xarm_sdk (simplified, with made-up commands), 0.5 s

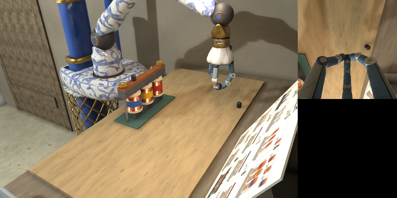R 600 109 91, 1 0 -100, 95 -31 1, 10, tips 0 -14 145, 12 7 146, -10 5 145. Base. Camera 1045 -654 498, -66 60 -46, 70 71 -9
arm.set_servo_cartesian([600.4, 108.7, 91.3, 179.5, 0.1, 71.8])
arm.set_gripper_position(58)
arm.move_thumb(0.0, -13.6, 145.4)
arm.move_index(11.7, 6.8, 145.6)
arm.move_middle(-10.1, 5.2, 145.4)
base.move(0.0, 0.0, 0.0)

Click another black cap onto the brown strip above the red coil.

arm.set_servo_cartesian([527.9, 54.5, 172.7, 179.9, 0.2, 77.1])
arm.set_gripper_position(60)
arm.move_thumb(0.0, 6.1, 133.8)
arm.move_index(-14.3, -8.4, 126.6)
arm.move_middle(15.3, -8.3, 126.9)
base.move(0.0, 0.1, 0.0)
